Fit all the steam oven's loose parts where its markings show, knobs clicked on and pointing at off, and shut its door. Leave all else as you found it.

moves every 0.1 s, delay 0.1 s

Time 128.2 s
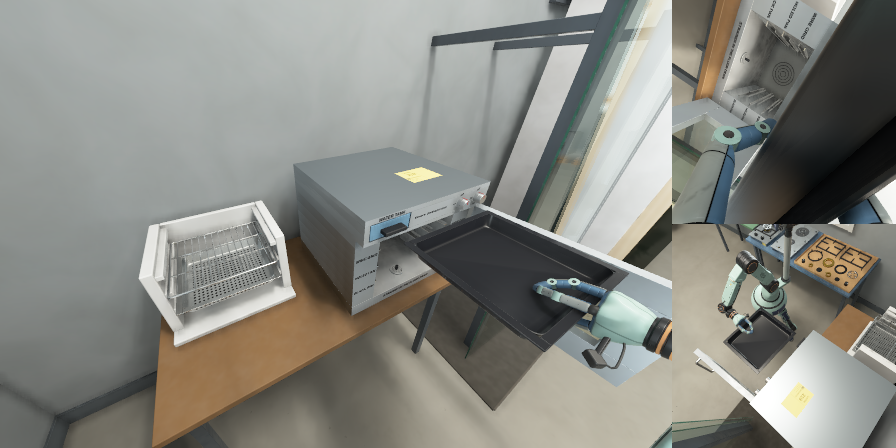C533 R614607341454526585488403523001t500483647i504499645m495499644e582527272 E483533

R505552508
R503552510
R501551512
R499551513502499501500
R499550514
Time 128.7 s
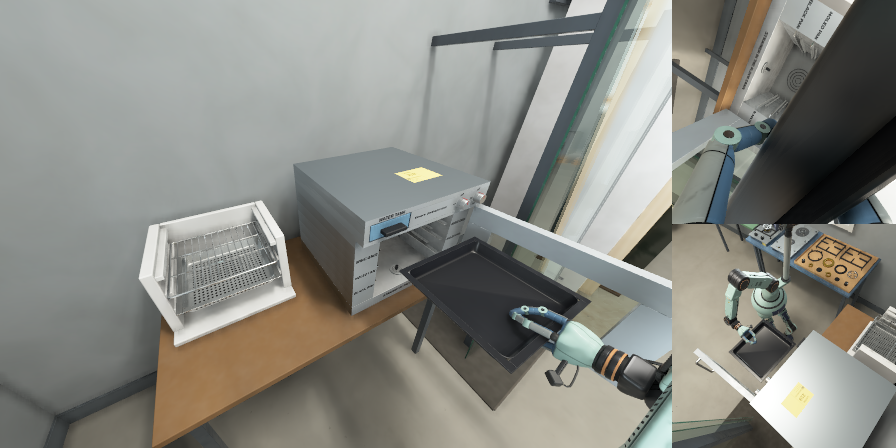C533 R616641348454526585488403523001t500483647i504499645m495499644e606547287 E483533

R498549516
R496548519
R494548521503499501500
R492540522
R491533521
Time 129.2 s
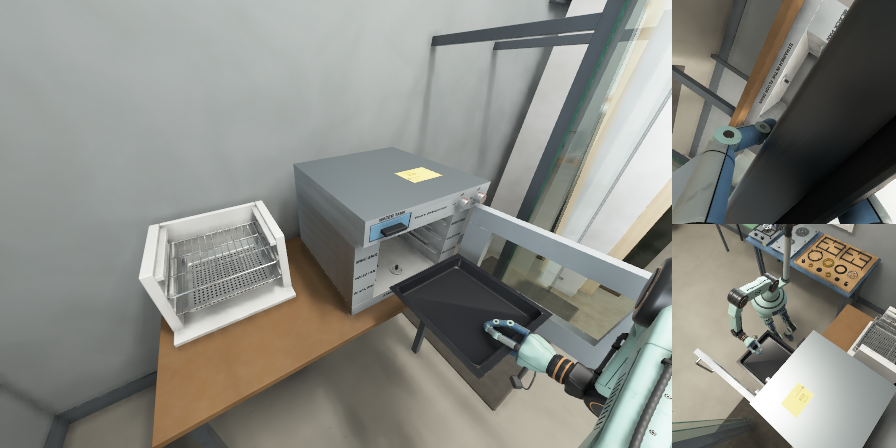C533 R613668359452525584487403522001t500483647i504499645m495499644e615569300 E483533

R492520519
R493509516
R495501509
hold
hold
